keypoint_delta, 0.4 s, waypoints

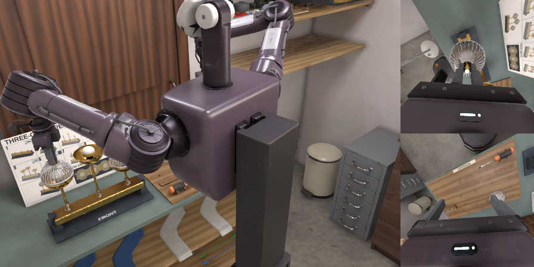R 25 569 1316, 7 100 -2, -95 6 -29, 110. L -545 628 964, 1 100 0, -15 0 99, 16. Base. Camera 933, -2 49 87, 100 4 0

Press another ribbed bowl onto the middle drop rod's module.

R501500500 L501511500503499483498499515 B500500500
